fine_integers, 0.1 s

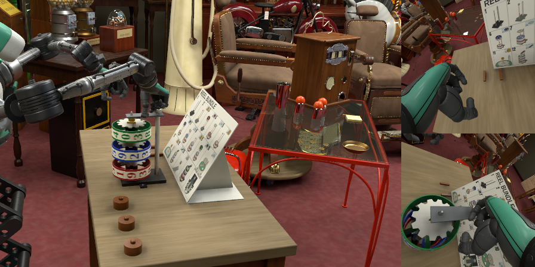R 581 -154 242, 0 1 -100, 58 82 1, 16, tips 16 21 106, 18 61 104, 7 43 74, -10 40 66, -22 39 59. L 499 125 213, 8 -15 -99, -90 -43 -1, 18, tips 17 -23 107, 17 -70 108, 6 -43 74, -10 -41 66, -21 -39 59. Base. Camera 310 -1594 736, 28 89 -35, 96 -28 5
58146,-15351,24178,-9519,-29854,-169,1614,1642,2132,10637,1845,6148,10399,657,4344,7411,-974,4004,6604,-2173,3910,5915,49944,12535,21286,25754,-16295,2265,1837,1654,-2342,10665,1682,-7047,10771,645,-4310,7367,-984,-4069,6640,-2133,-3912,5942,0,0,0

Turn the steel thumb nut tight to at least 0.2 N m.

58889,-13516,23845,-9358,-29896,24,2243,1643,2113,10683,1645,7448,10799,654,4359,7358,-978,4007,6552,-2158,3912,5921,50190,12759,21122,25728,-16275,2248,1902,1710,-2257,10678,1684,-7053,10767,646,-4312,7378,-985,-4067,6649,-2106,-3924,5942,-10,56,20
